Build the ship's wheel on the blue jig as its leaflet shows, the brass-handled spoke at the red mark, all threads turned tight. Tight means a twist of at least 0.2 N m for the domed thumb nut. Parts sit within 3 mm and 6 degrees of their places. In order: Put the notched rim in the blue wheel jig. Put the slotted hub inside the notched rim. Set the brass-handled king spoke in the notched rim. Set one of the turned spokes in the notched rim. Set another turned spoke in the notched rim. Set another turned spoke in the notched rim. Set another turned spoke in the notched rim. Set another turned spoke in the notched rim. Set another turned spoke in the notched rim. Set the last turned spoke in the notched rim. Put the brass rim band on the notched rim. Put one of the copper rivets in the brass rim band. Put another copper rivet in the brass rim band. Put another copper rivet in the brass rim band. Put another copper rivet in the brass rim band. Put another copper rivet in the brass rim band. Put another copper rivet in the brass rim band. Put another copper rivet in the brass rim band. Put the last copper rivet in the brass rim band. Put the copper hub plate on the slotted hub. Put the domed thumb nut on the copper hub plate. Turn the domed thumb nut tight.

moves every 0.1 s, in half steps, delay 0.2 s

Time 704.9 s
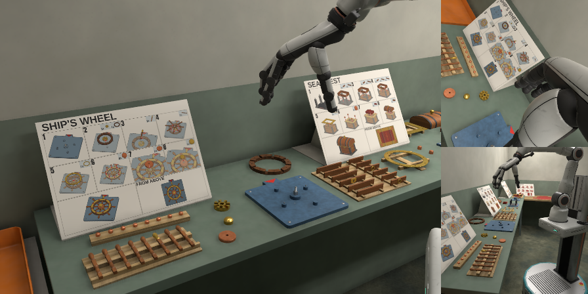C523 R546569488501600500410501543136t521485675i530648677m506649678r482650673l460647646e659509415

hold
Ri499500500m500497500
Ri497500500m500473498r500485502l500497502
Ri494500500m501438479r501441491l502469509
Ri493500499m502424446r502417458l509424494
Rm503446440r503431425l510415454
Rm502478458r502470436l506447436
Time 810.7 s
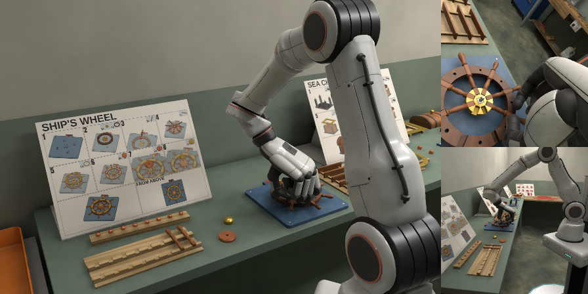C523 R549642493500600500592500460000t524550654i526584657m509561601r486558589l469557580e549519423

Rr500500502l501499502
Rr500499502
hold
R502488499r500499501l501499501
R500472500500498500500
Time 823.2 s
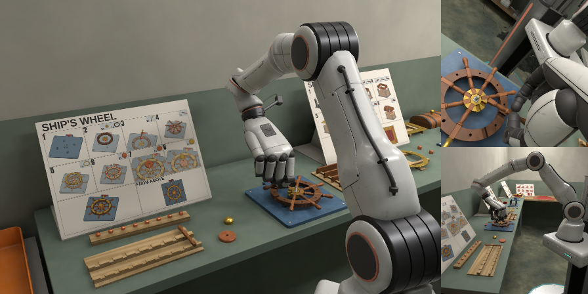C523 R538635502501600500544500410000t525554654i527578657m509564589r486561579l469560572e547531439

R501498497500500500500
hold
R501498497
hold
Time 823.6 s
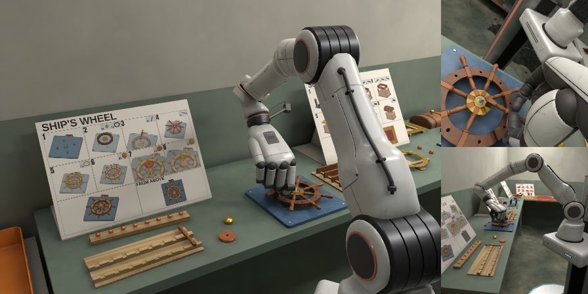C523 R539639502500600500538500408000t525554654i527578657m509564589r486561579l469560572e548532440

hold
hold
R499498498
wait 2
R498500496500492500500
R497504497500486500500
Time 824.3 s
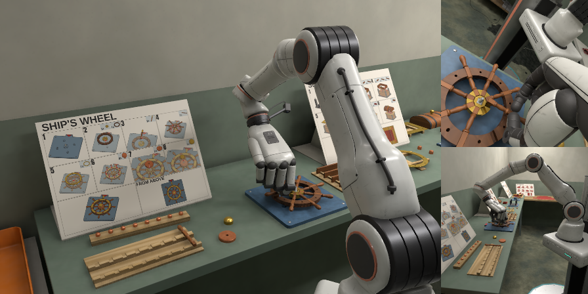C523 R539639502500600500538500408000t525554654i527578657m509564589r486561579l469560572e548532440

R497504497500490500500
R500504496500496500500
R502504495
R502502495
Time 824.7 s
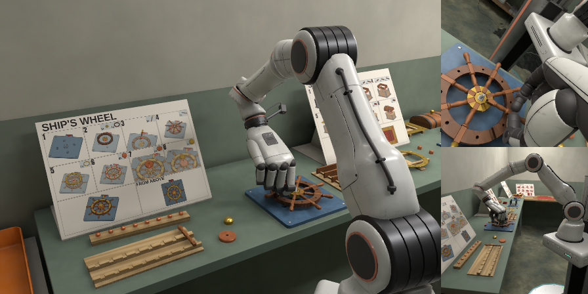C523 R538640502500600499544499410000t525554654i527578657m509564589r486561579l469560572e547532440

R502502495
R502502495
R501502497
R502502499
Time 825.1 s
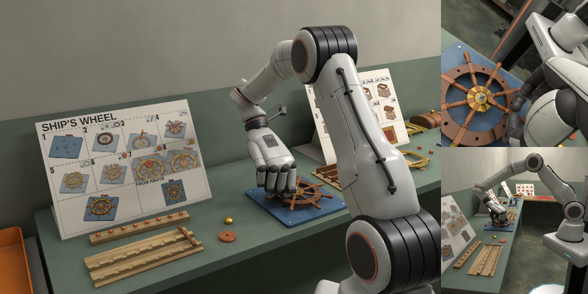C523 R539641501500600499545499411000t525554654i527578657m509564589r486561579l469560572e547532440

R502502499
hold
hold
Rt501505498i501496498
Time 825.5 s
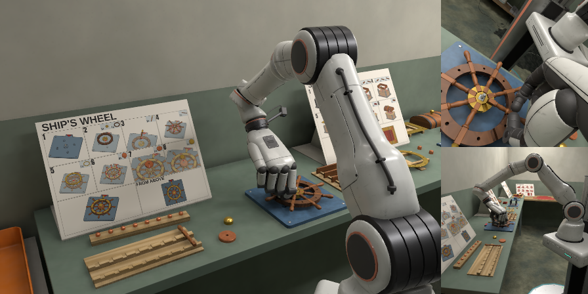C523 R539642501500600499545499411000t525554654i527578657m509564589r486561579l469560572e547532440

Rt500502499i500499499
Rt500499500i500501500
Rt500498500
Rt500497500i500502500
Rt500496500i499505500m500498506r500498505l501498504
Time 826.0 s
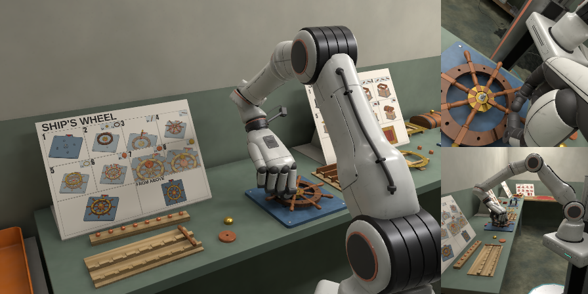C523 R539642501500600499545499411000t525554654i527578657m509564589r486561579l469560572e547532440

Rt500498500m500499508l500498504
Rm499499508r500497509l501497508
Rm499500509r500499506l500499505
Rm500500503r500500505l500500504
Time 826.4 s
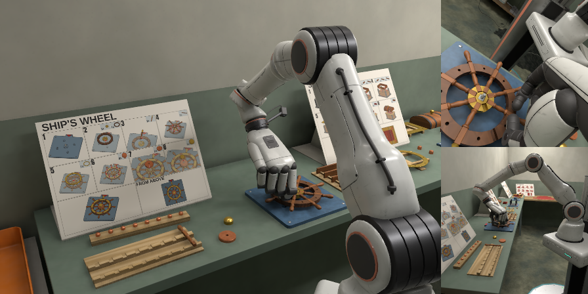C523 R539642501500600499545499411001t525550655i526583657m510562594r486560583l469558575e547532440

Rm500500503r500500503l501500502
Rm500500503r500500503l501500502
Rm500499505l501500502
R499496498m500500503r500499502l500500502
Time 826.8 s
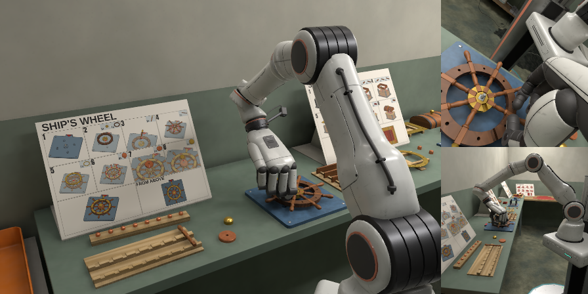C523 R539642501500600499545499411001t525550655i526584657m509562601r486558590l469557581e547532440

R499480498m500500502l500499502
R497462497500494500500r500499501
R483446497500472500500l501499501
R468440497502448499500
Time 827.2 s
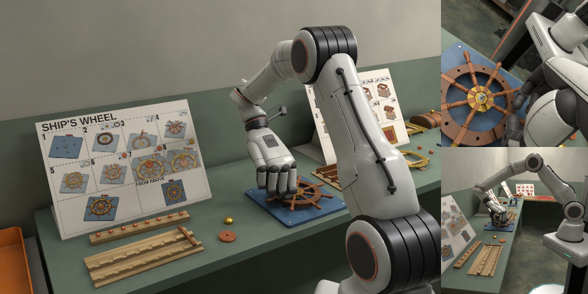C523 R539641501500600499545499411001t525550655i526584657m509561605r486557593l469556584e548532440

R455448494502430499500
R450458492501416497500
R448468491501412497500
R449476490501414497500
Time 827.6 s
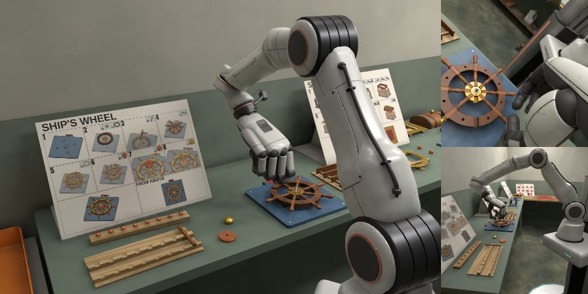C523 R533629501499600500573500432001t525550655i526584657m509561605r486557593l470555585e544526431

R450480487500414500500
R454484486500416500500
R453486484502414499500
R455488483503414501500
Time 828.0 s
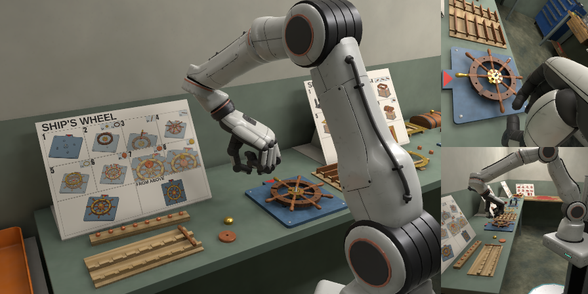C523 R521624499500600499600500492001t525550655i526584657m509561605r486557593l470555585e541519418

R456490480503416501500
R458492480503416501500
R460494479501414502500
R462496475501414502500
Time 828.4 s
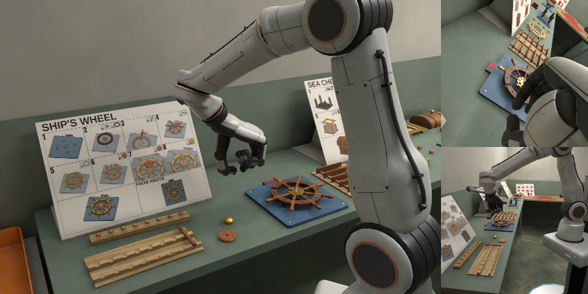C523 R511621496501600500583499556001t525550655i526584657m509561605r486557593l470555585e547512403

R462498474501414502500
R463498473502416504500
R469500475502424504500
R474502477499432503500
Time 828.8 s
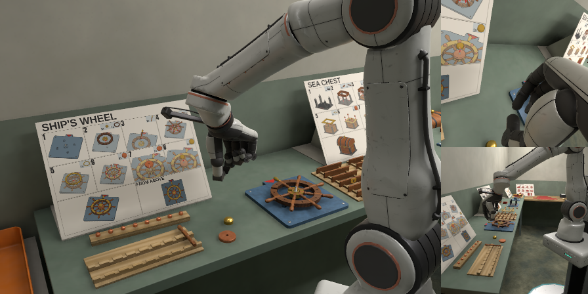C523 R502621491502600500530500595001t525550655i526584657m509561605r486557593l470555585e558508390

R477502479499442503500
R483502486500454504500
R488502488500464504500
R491502489499470503500
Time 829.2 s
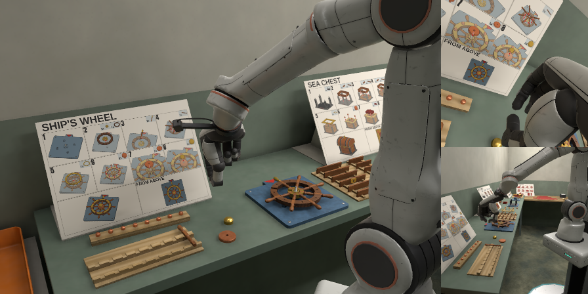C523 R495621485502600500477500597001t525550655i526584657m509561605r486557593l470555585e564507384

R489502490499472503500
R489502490499472503500
R491504489499470503500
R491504489499470503500
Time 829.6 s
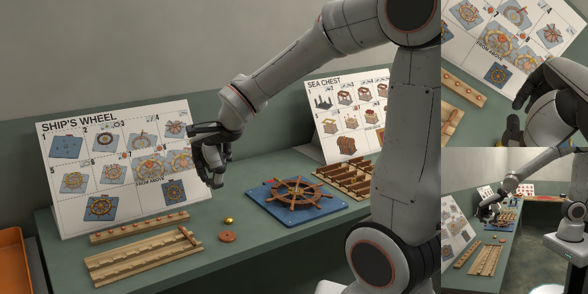C523 R492622483501600501452500588001t525550655i526584657m509561605r486557593l470555585e565507383

R491504489498472501500
R490504487498472501500
R491504489499472503500
R490504487499470503500
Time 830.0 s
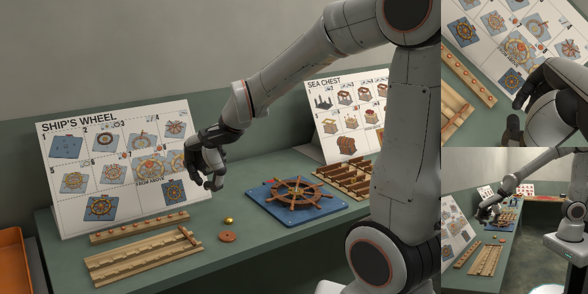C523 R490623480501600501435500576001t525550655i526584657m509561605r486557593l470555585e565507384

R486506484498464501500
R485508481498458501500
R485510481496454502500
R483512477496448502500
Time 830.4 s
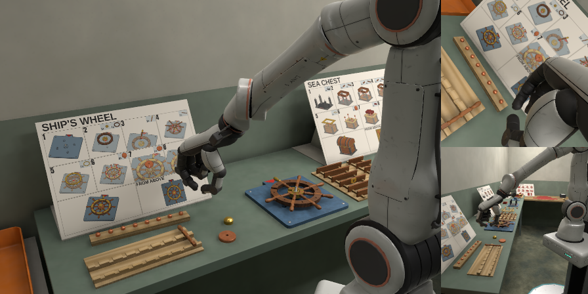C523 R487624477501600501419500559001t525550655i526584657m509561605r486557593l470555585e563507386

R478520471498436501500
R476528462498426501500
R476540458496422502500
R479552459496426502500
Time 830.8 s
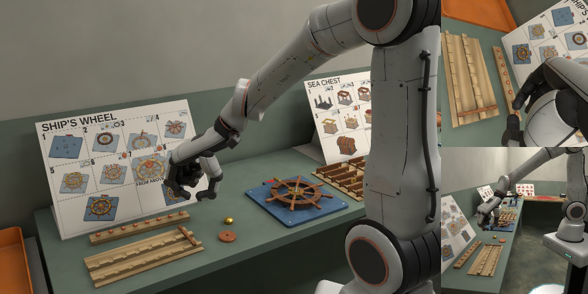C523 R483627471501600502401501516001t525550655i526584657m509561605r486557593l470555585e559508394

R485556472496448500500
R493550484496472500500
R499528492
R501506497498498501500
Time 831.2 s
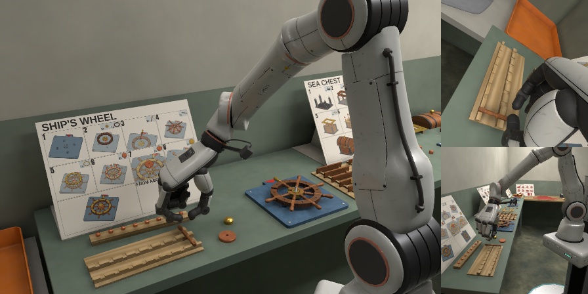C523 R478638463500600502406501465001t525550655i526584657m509561605r486557593l470555585e551512407

R502498499
hold
hold
hold
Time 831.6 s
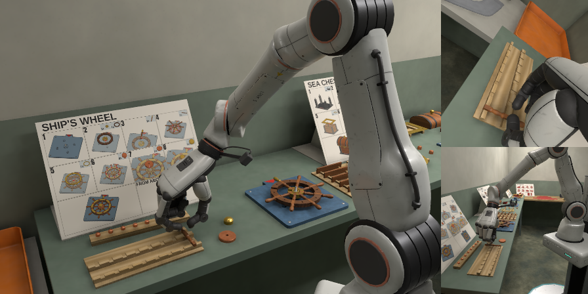C523 R478641462500600500408500460001t525550655i526584657m509561605r486557593l470555585e549514410

hold
R503498501
hold
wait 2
R500502500
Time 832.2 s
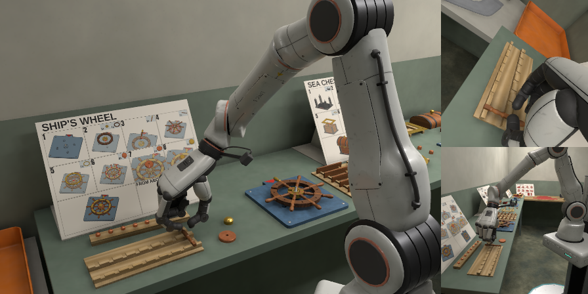C523 R478641462500600500408500460001t525550655i526584657m509561605r486557593l470555585e549514410

R500506500
R502510499
R502510499500502500500
R502508499
R502506499
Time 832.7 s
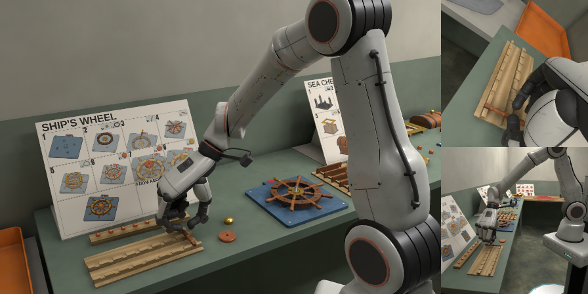C523 R478642463500600500408500460001t525550655i526584657m509561605r486557593l470555585e548514411

R502508499
R502508499
hold
R501500497
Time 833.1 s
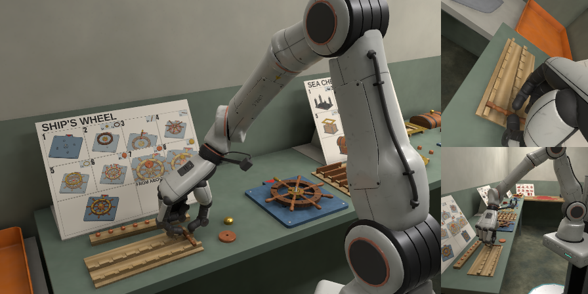C523 R478645463500600500408500461001t525550655i526584657m509561605r486557593l470555585e548515412

hold
R500500500
hold
hold
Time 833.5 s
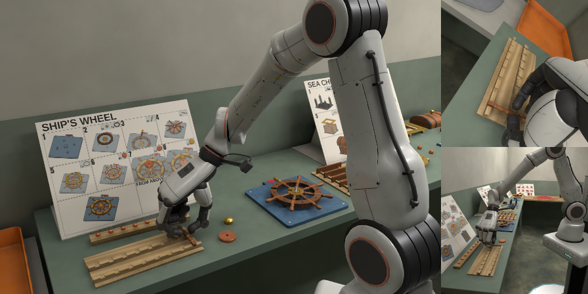C523 R478646462500600500408500461001t525550655i526584657m509561605r486557593l470555585e547515412

hold
Rt499505500i500495500
hold
Rt500504500i501495500
Rt500503500i500495500
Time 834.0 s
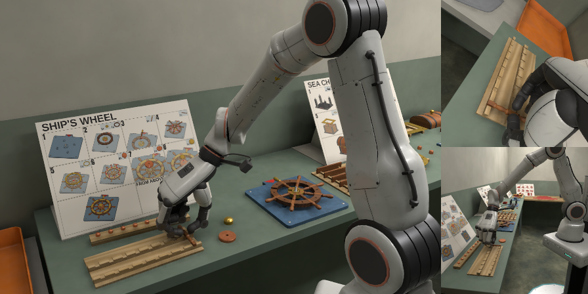C523 R478646463500600500408500461000t525551655i526583657m509561605r486557593l470555585e547515413

Rt500503500i500495500
Rt500500499i500499499
R502500499t501502497i501497497m500501498r500500498l500501498
Rt501505496i501495496m500499495r500500496l501500496
